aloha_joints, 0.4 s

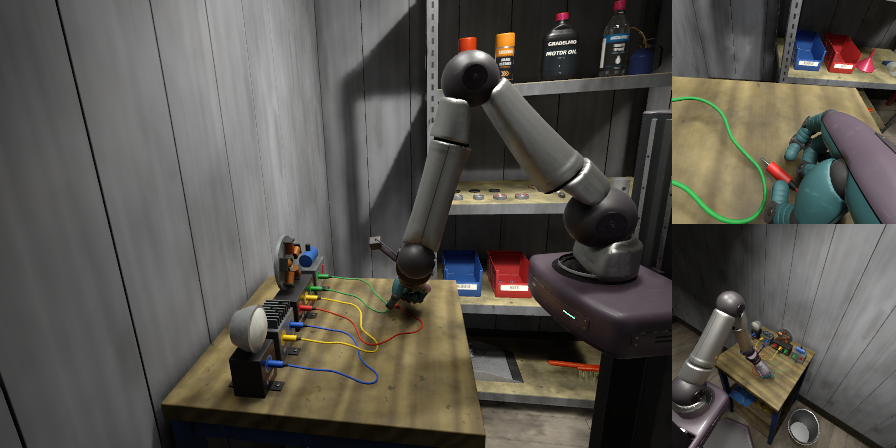R joints 14 42 6 121 101 -50 18, 411 -205 10, 36 -27 -89, -59 -80 0, 12, tips 17 28 106, 18 66 108, 6 43 74, -10 40 66, -21 39 60. Torso joints 699. Base. Camera 569 699 498, -3 -96 -29, -100 5 -7
[0.240, 0.740, 0.100, 2.113, 1.758, -0.864, 0.310, 0.12, 0.017, 0.028, 0.106, 0.018, 0.066, 0.108, 0.006, 0.043, 0.074, -0.010, 0.040, 0.066, -0.021, 0.039, 0.060, 0.699, 0.000, 0.000, 0.000]

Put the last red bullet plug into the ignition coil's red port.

[0.239, 0.788, 0.092, 2.089, 1.743, -0.855, 0.337, 0.05, 0.017, 0.032, 0.106, 0.018, 0.062, 0.107, 0.006, 0.043, 0.075, -0.011, 0.040, 0.066, -0.021, 0.040, 0.060, 0.700, 0.000, 0.000, 0.000]
